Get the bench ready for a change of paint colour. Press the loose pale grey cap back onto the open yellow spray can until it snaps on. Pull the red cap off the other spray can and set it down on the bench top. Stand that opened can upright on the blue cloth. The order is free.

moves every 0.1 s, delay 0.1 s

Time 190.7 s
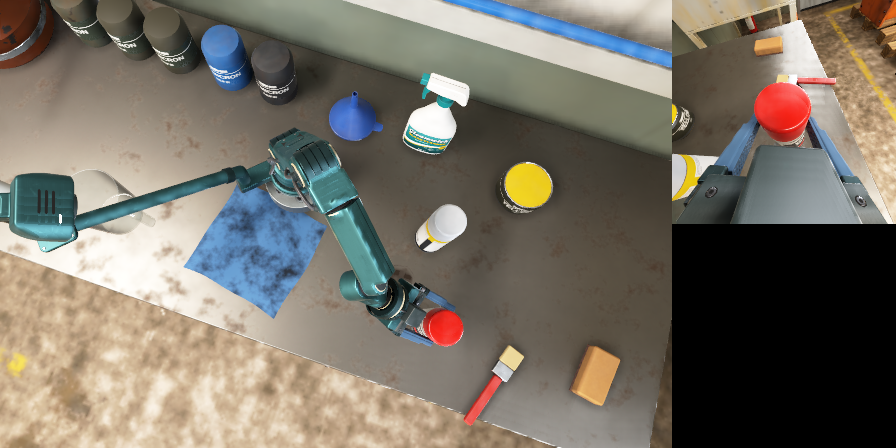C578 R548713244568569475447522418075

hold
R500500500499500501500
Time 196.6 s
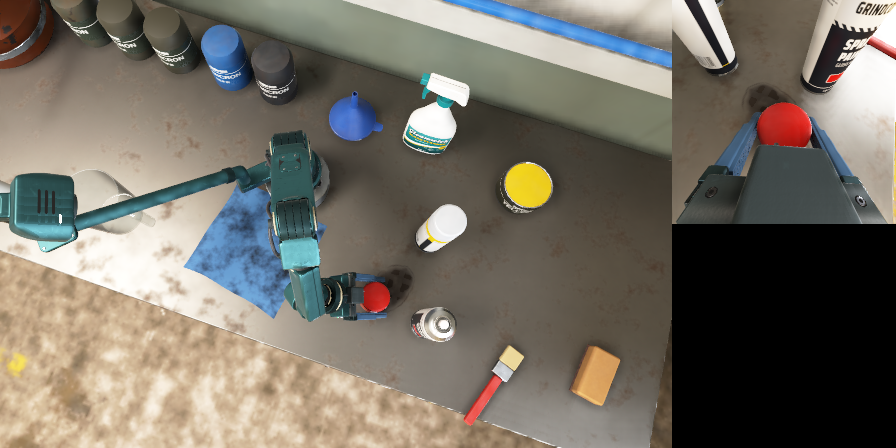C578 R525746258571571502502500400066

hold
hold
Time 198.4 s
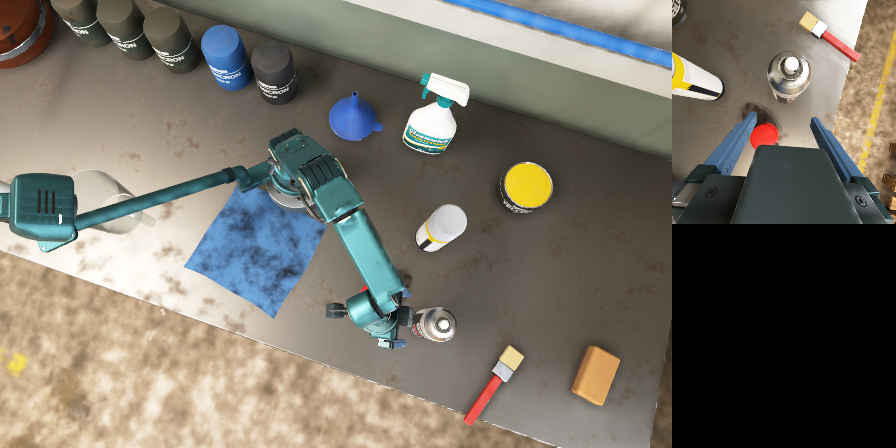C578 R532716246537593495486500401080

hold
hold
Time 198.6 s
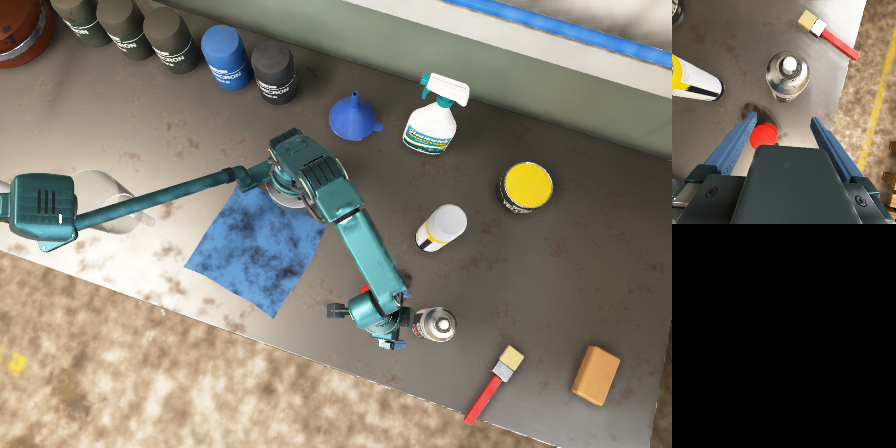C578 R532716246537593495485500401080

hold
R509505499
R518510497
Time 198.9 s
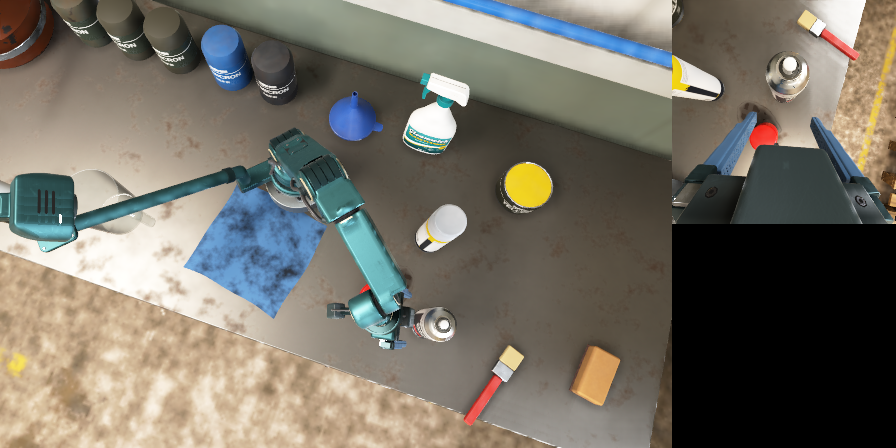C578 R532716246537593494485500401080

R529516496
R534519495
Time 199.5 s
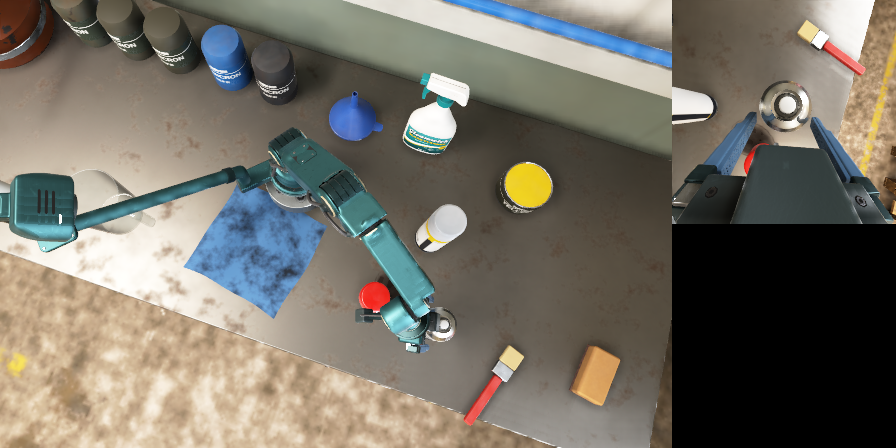C578 R545723244537593495485500401080

R515508498
hold
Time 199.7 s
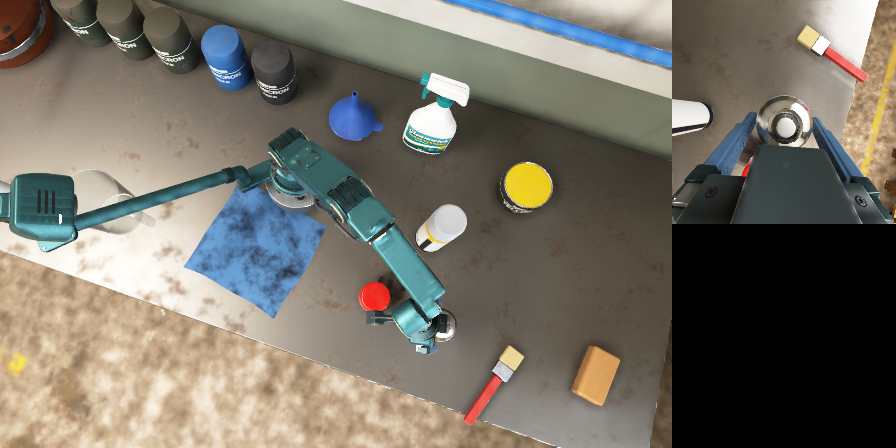C578 R550725243537593495485500401080

hold
hold
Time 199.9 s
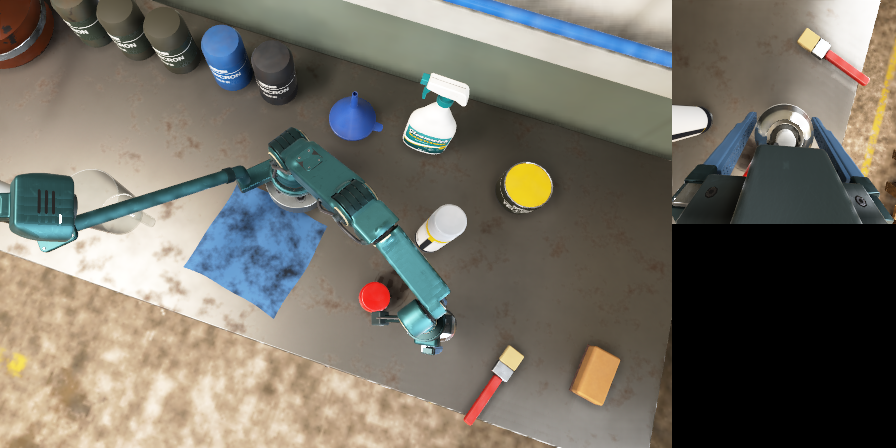C578 R551726243537593495485500401080

hold
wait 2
R500500500500500500460
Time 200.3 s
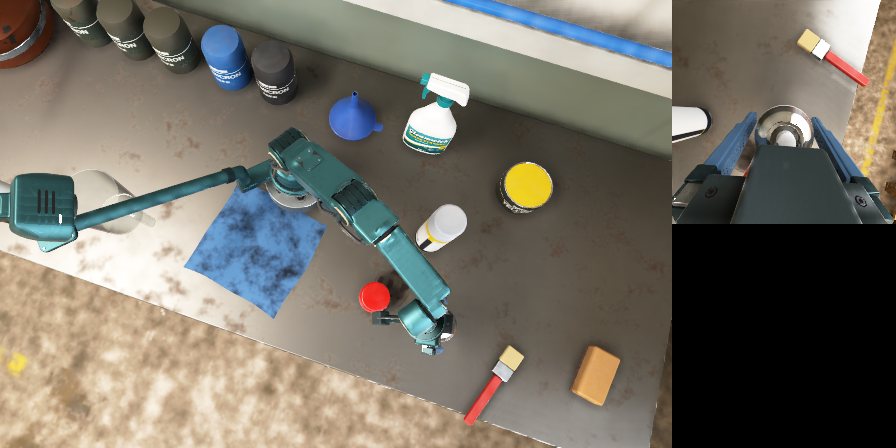C578 R552726243537593494485500401080

R500500500500500500460
R500500500500500500460
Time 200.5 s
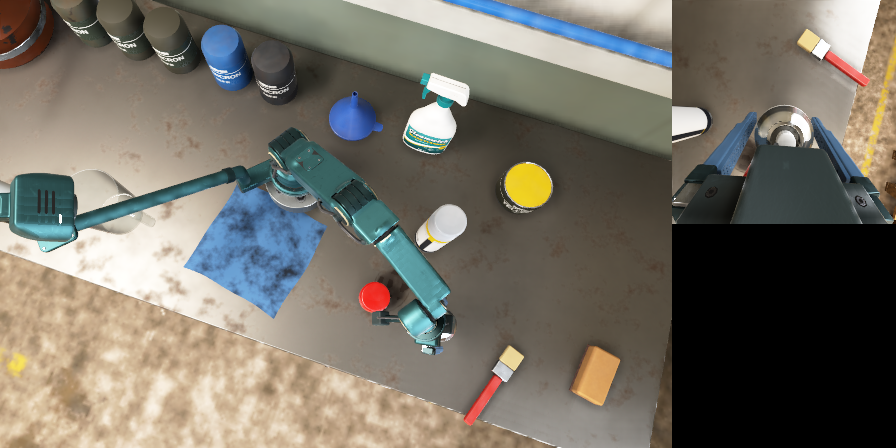C578 R552726243537593494485500401067

R500500500500500500490
R500492500500500500490
R500478500500500500490
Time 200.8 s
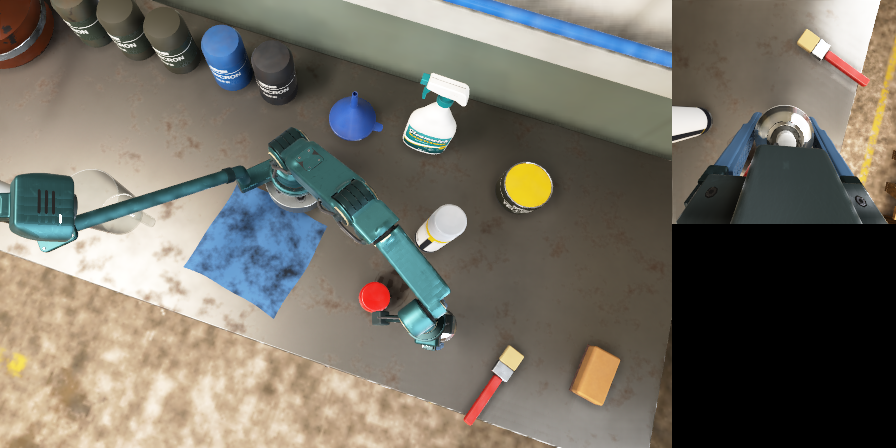C578 R552726243537593494485500401066

R497460500
R491446503500498500500
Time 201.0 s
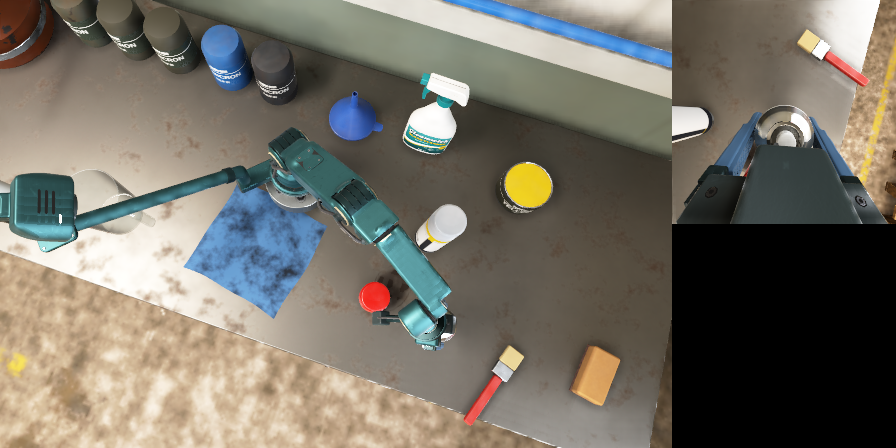C578 R552725243537593495485500401066

R478443507500497500500
R463452514500494500500
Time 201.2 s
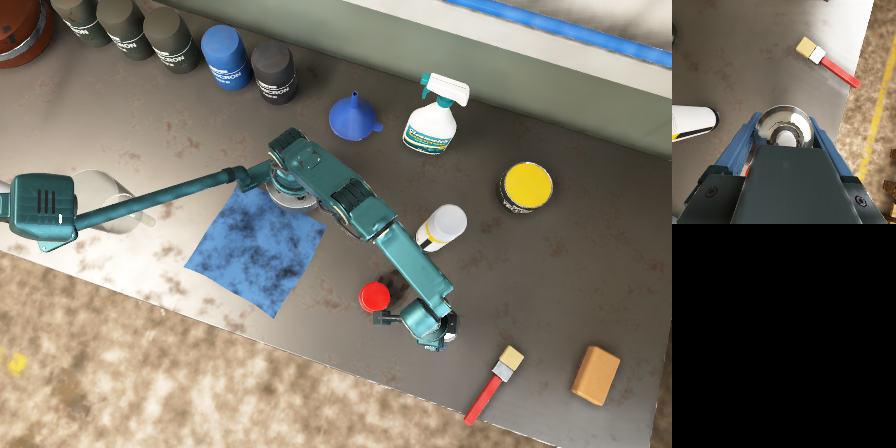C578 R551717244537593495486500401066

R450463519500492500500
R440472523500492500500
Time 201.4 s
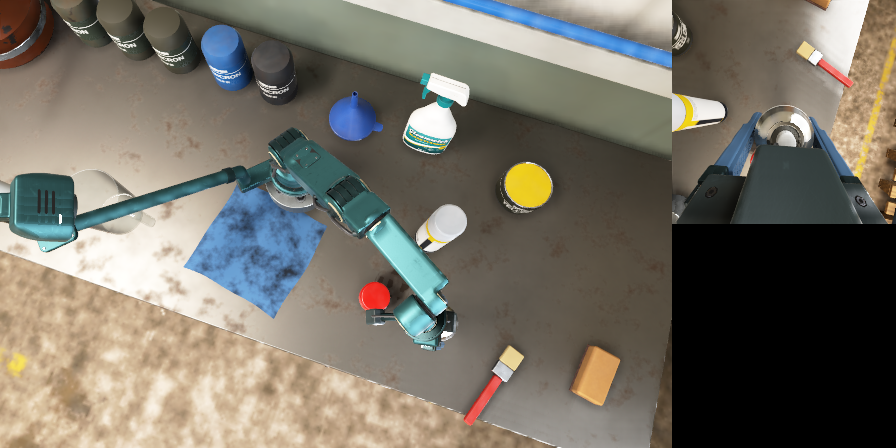C578 R546708245537593496488500401066

R435478525500492500500
R432483527500493500500
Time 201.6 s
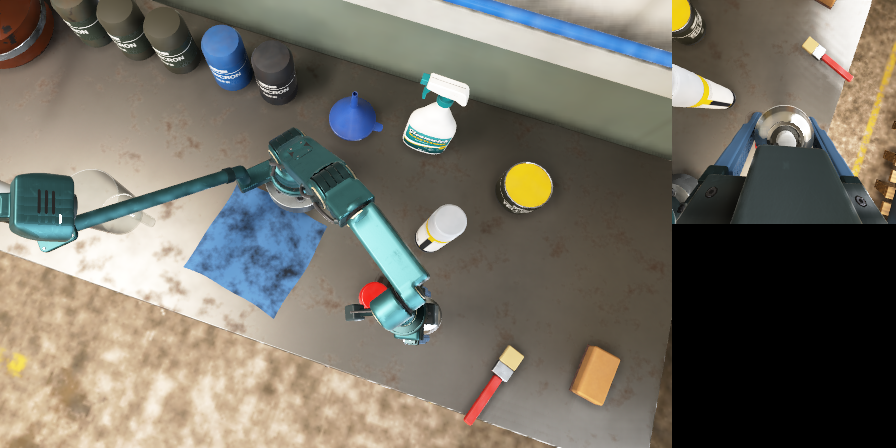C578 R537703248538593497493500400066

R431488527500493500500
R430493527
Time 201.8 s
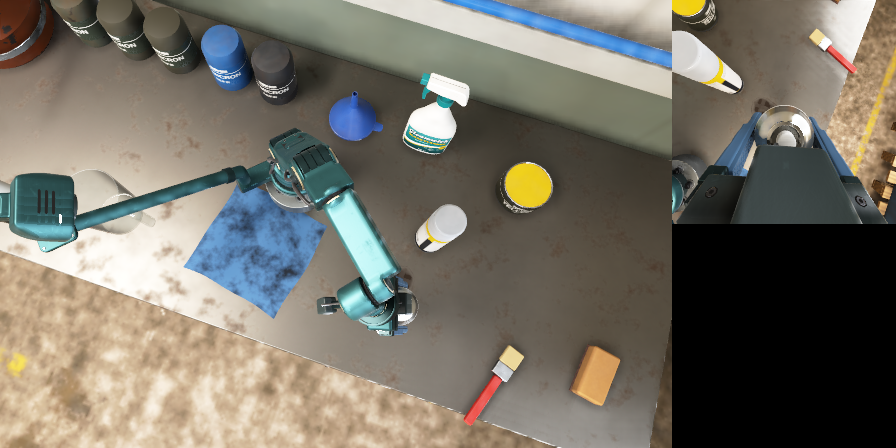C578 R526699253538592499497500400066

R430500527501497501500
R431507527501500501500
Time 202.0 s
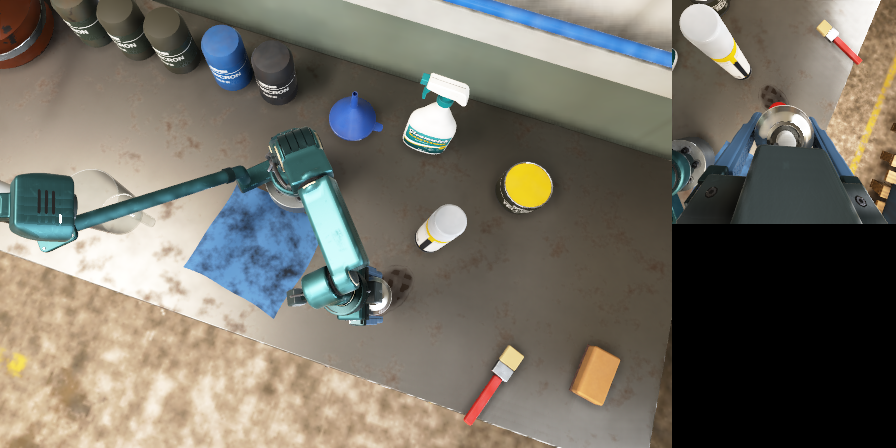C578 R514698257539592500500499400066

R432514526501502501500
R433520525500505501500
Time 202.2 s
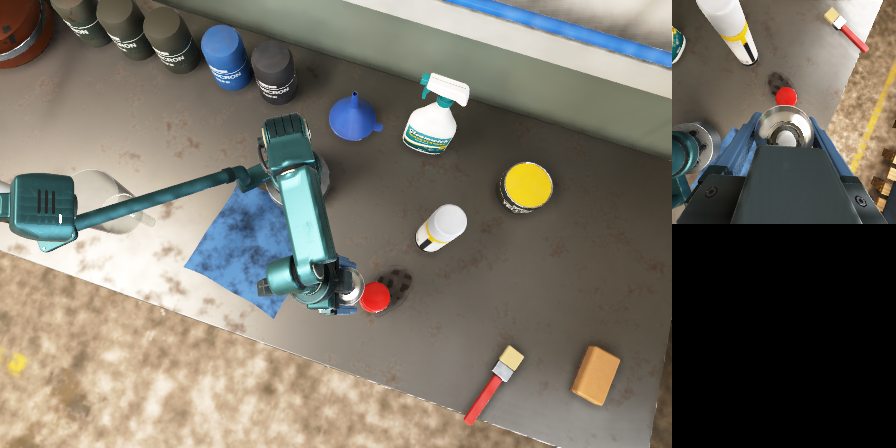C578 R503699261539592500501500400066

R434526524500507501500
R435530523500510501500
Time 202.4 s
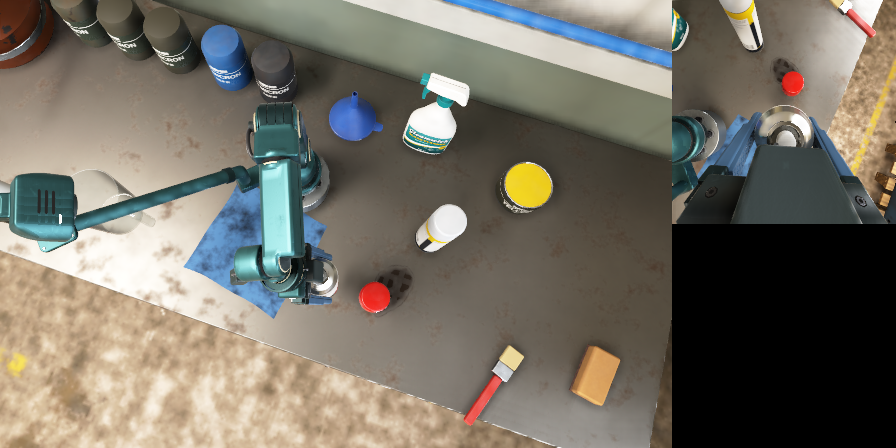C578 R492701265539592499499500400066

R437533523501512501500
R441535522501513501500
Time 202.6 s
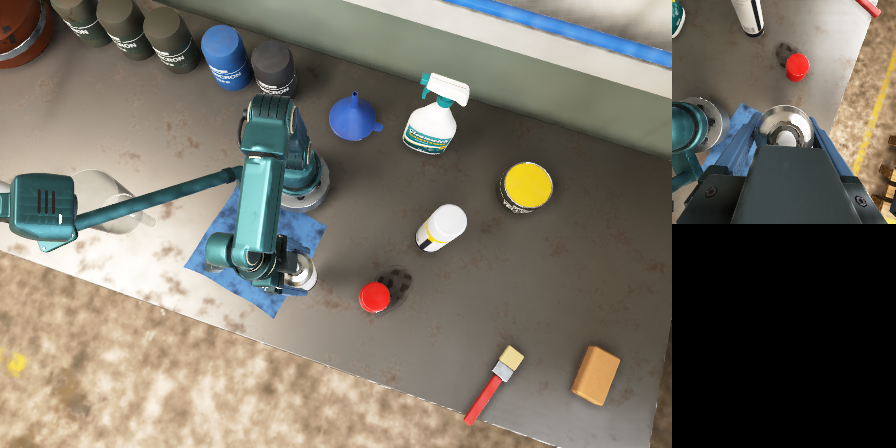C578 R481706268539592497494499400066

R448535519501512501500
R462534514501510501500
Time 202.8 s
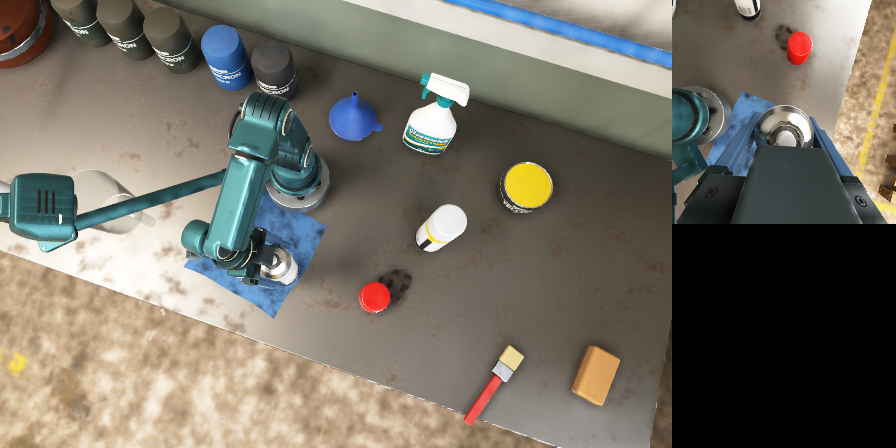C578 R471712272538592494486500401066

R476528509
R488519505
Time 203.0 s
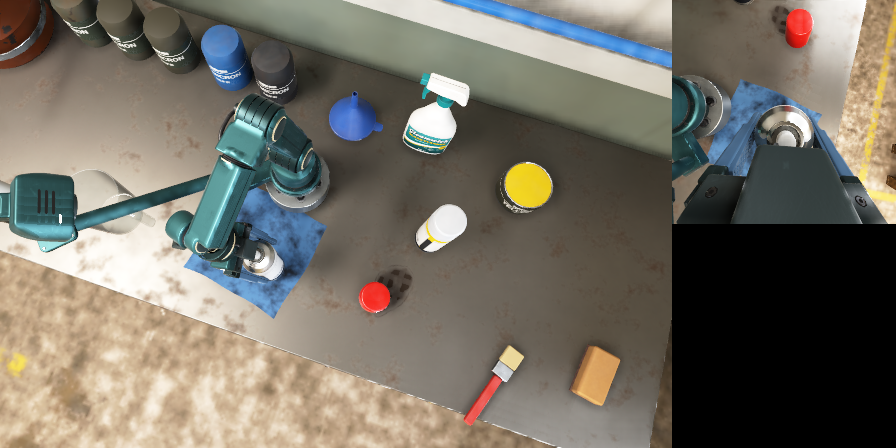C578 R464717274538592492480500402066

hold
R498502501500501501500
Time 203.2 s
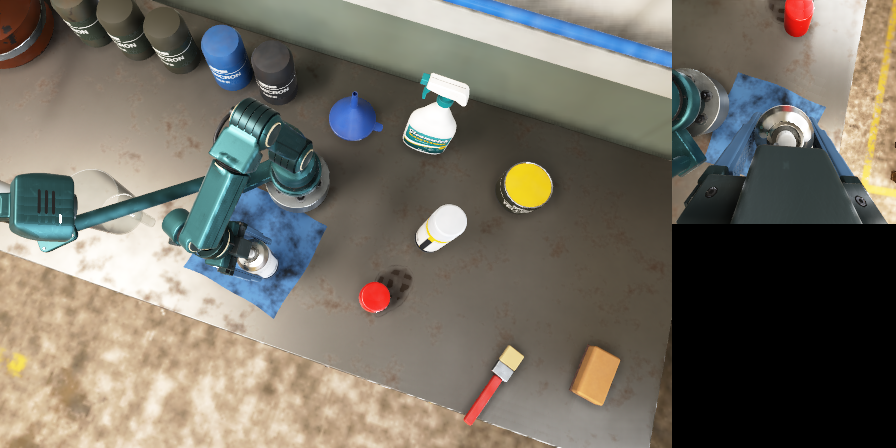C578 R462721275537592492478500403066

hold
hold
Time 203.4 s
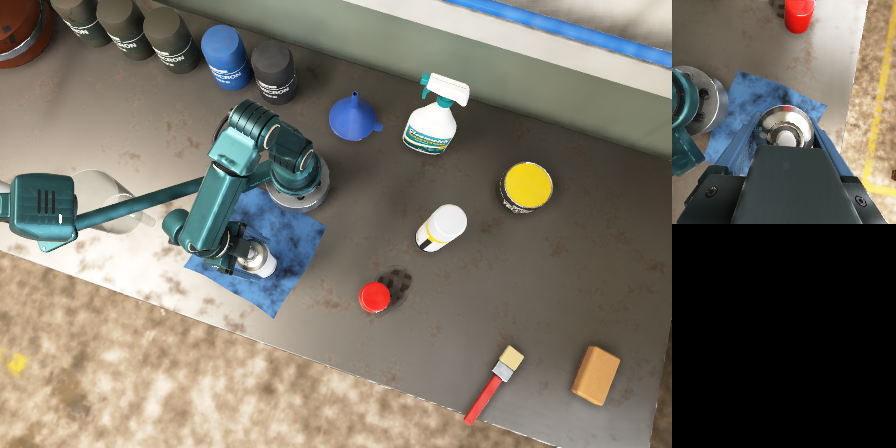C578 R461722276537593492477500403066

hold
hold
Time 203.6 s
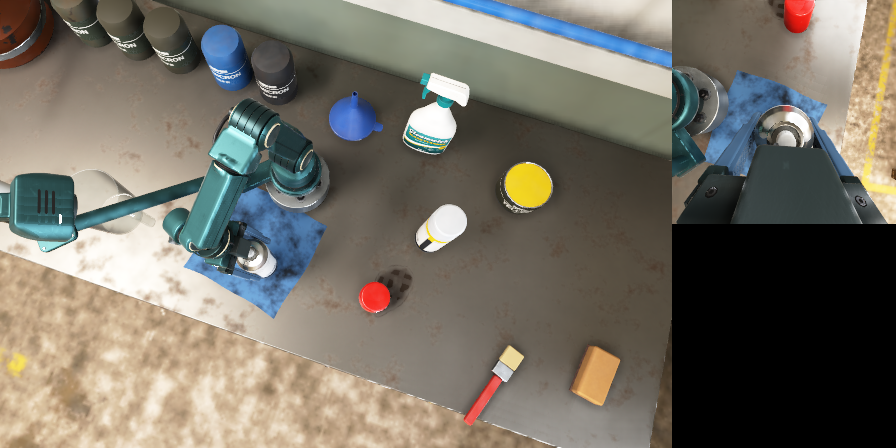C578 R461722276536593491477500403066

R500504500
R500509500
R500512500
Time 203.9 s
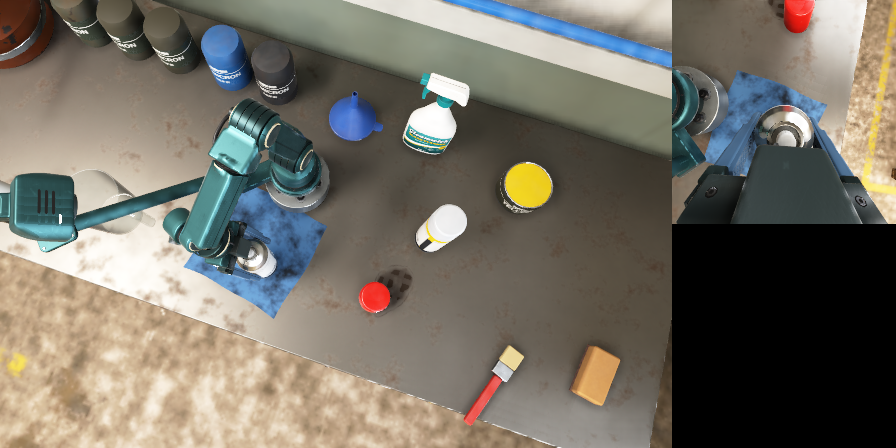C578 R461722276536593491477500403066

R500511500
R500507500
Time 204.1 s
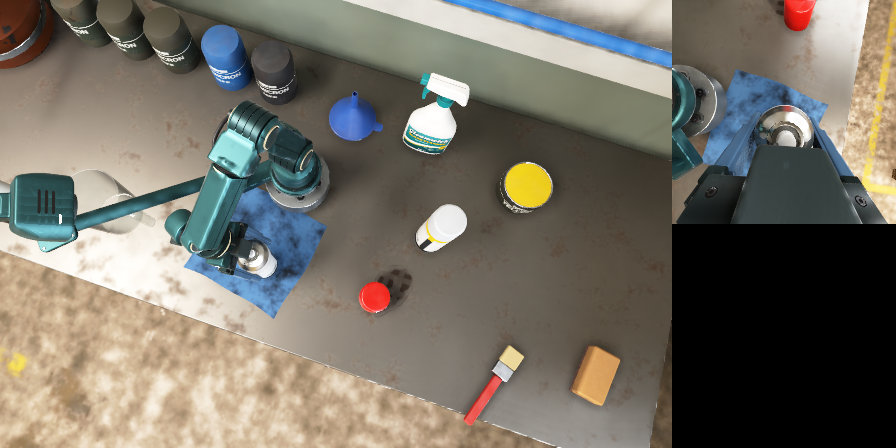C578 R461725276537593491477500403066

hold
hold
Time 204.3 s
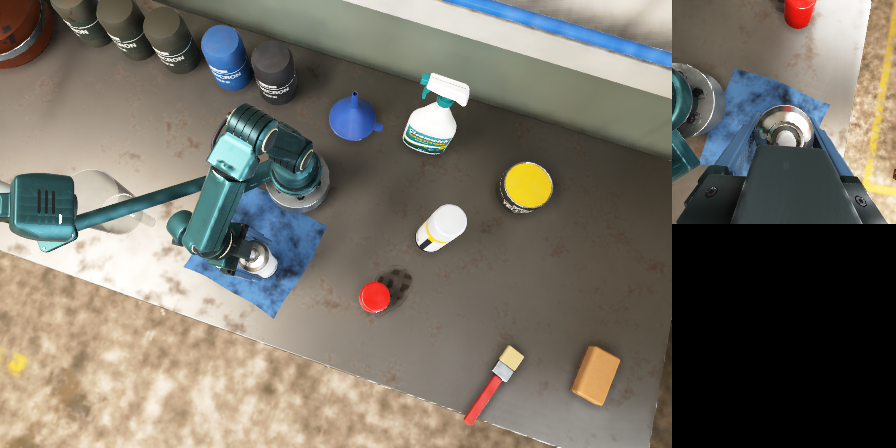C578 R461726276537593491477500403066

hold
R500499500
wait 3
R500500500500500500514
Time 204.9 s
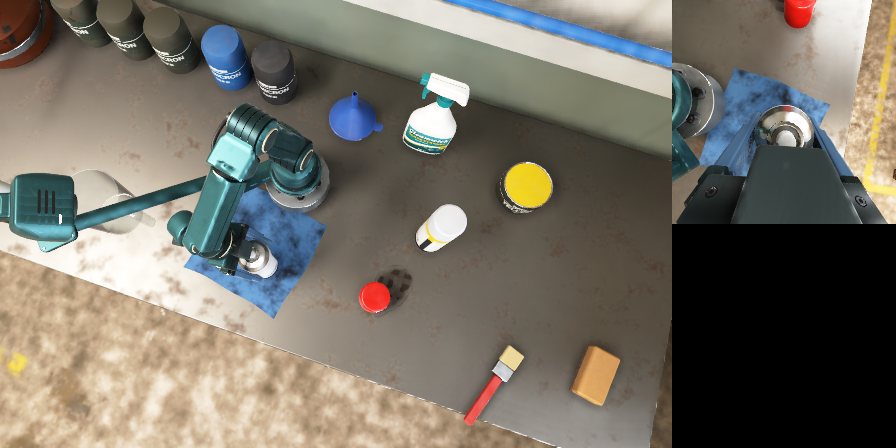C578 R461726276536593491477500403066

hold
hold
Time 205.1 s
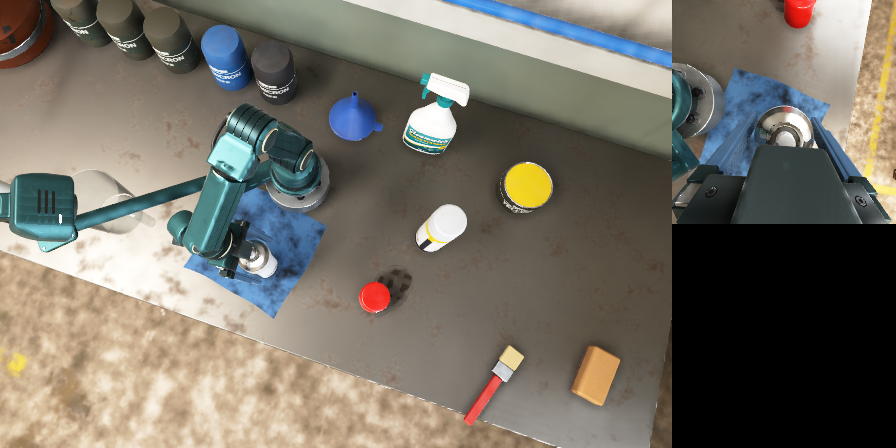C578 R461726276536593491477500403080

hold
hold
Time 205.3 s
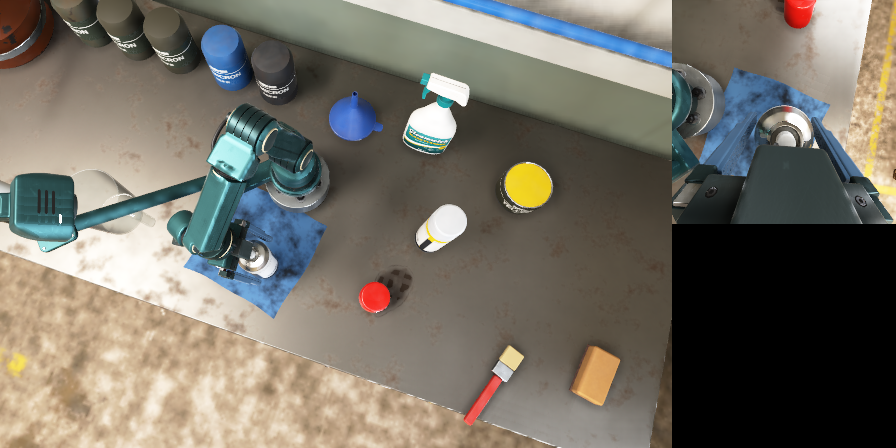C578 R461726276536593491477500403080

R500491500
R500478500
R500461499
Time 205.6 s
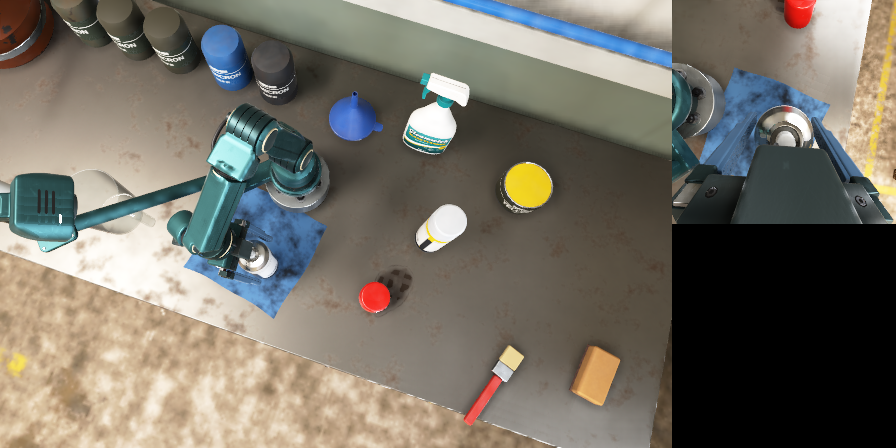C578 R461726276537593491477500403080

R500449500
R500440500
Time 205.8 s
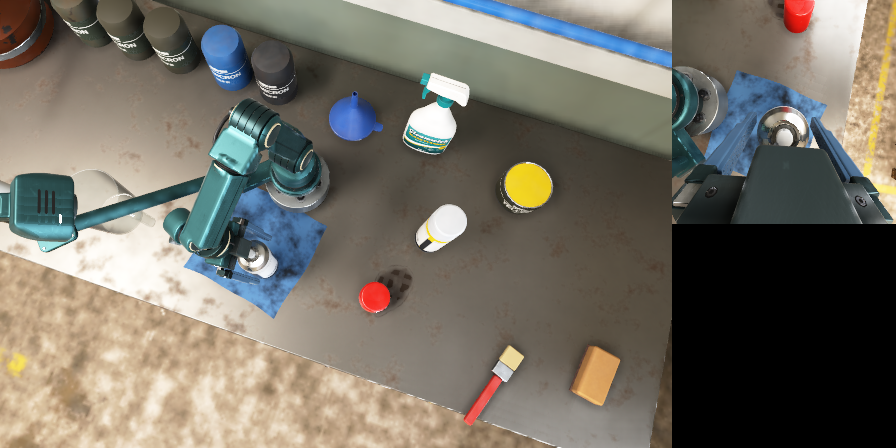C578 R461720275536593491477500403080

R500437501
R500441501
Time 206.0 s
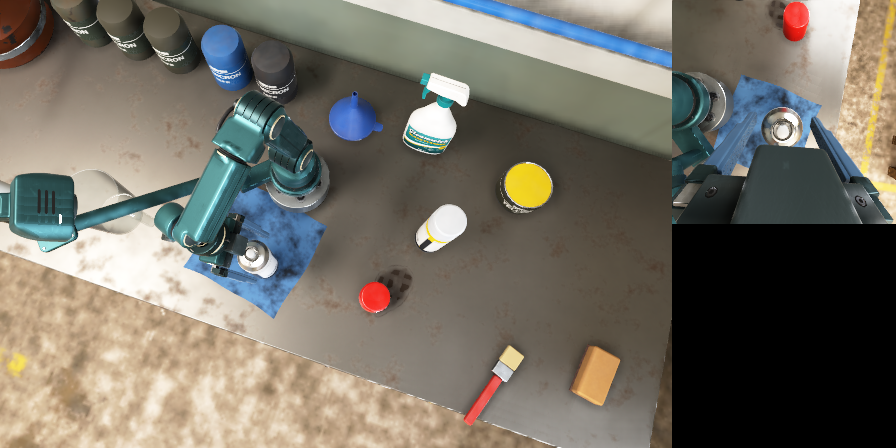C578 R461711275536593491477500403080

R500448501
R500464501
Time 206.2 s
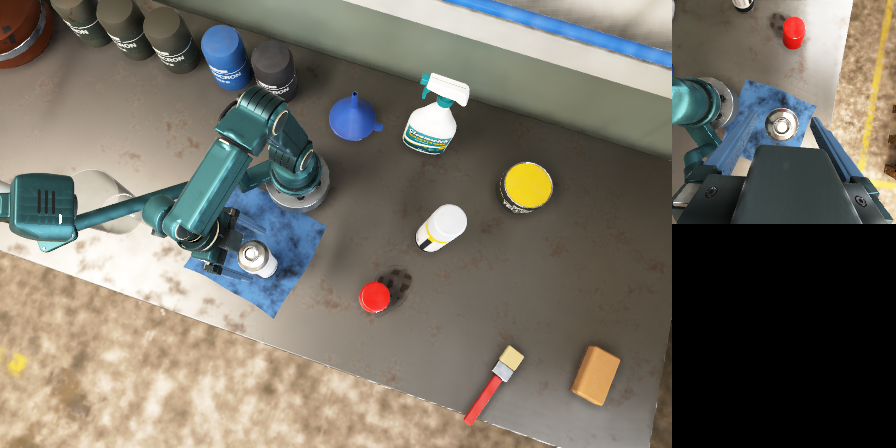C578 R461701275536593491477500403080

hold
hold
